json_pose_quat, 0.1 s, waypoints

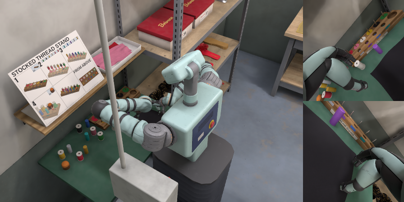R 413 -223 17, 13 1 -99, 99 7 13, 54, tips 12 6 104, 17 73 105, 3 72 105. L 400 -4 172, 6 0 -100, -100 -4 -6, 54, tips 13 -6 105, 18 -73 105, 3 -73 106. Base. Camera -491 890 1544, 45 -54 -71, -78 -62 -2
{"right": {"position": [0.413, -0.223, 0.017], "rotation": [0.047, 0.681, 0.729, 0.049], "gripper": 0.054, "thumb": [0.012, 0.006, 0.104], "index": [0.017, 0.073, 0.105], "middle": [0.003, 0.072, 0.105]}, "left": {"position": [0.400, -0.004, 0.172], "rotation": [0.019, -0.721, 0.693, -0.022], "gripper": 0.054, "thumb": [0.013, -0.006, 0.105], "index": [0.018, -0.073, 0.105], "middle": [0.003, -0.073, 0.106]}, "base": [0.000, 0.000, 0.000]}

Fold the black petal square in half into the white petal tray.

{"right": {"position": [0.408, -0.226, 0.026], "rotation": [0.050, 0.680, 0.730, 0.049], "gripper": 0.055, "thumb": [0.009, 0.005, 0.104], "middle": [0.003, 0.073, 0.105]}, "left": {"position": [0.388, -0.009, 0.122], "gripper": 0.053}, "base": [0.001, 0.000, 0.000]}
